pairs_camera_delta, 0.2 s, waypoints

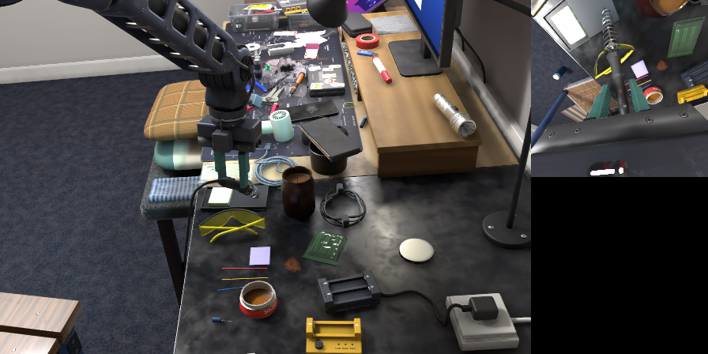R -62 4 1120, 4 89 46, 94 12 -31, 34. Camera 800, -9 -80 -59

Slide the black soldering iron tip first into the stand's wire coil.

position x=+1 y=+0 z=-1 rotation rx=-0.5 ry=-0.1 rz=+0.2
